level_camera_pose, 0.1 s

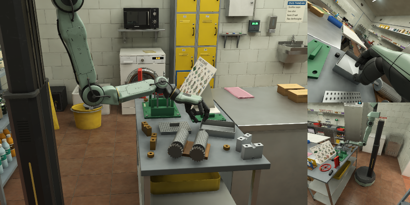R 232 541 1281, 37 92 -11, 88 -39 -26, 24, tips 19 35 149, 30 78 150, 8 77 149, -13 48 79. Base. Camera 1460, 0 33 94, 100 0 0
R558635570537592489588461474024t500500500i500500500m500500500r500500500 B500500500

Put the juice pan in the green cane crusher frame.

R558637572537592489588461474019t500504500i500497500m500497500
